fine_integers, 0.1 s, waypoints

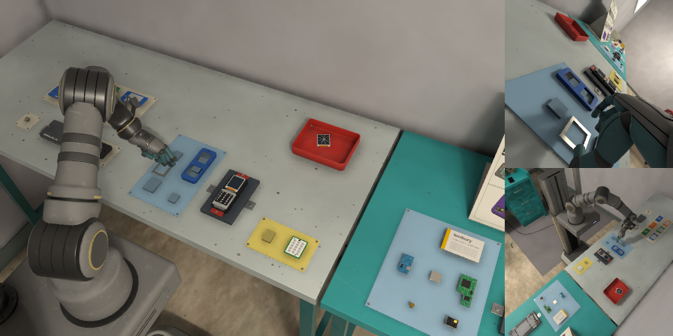R 436 160 28, 0 -2 -100, 0 -100 2, 31, tips 13 9 91, 13 69 91, 5 37 62. Base. Camera -122 -498 962, 53 36 -77, 49 -87 -7
43610,15982,2755,31185,-37,33,3090,1272,947,9078,1320,6926,9099,516,3669,6196,0,0,0

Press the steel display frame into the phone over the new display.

43507,15940,1557,31201,31,179,3073,1277,931,9036,1321,6942,9103,519,3708,6139,51,13,-3
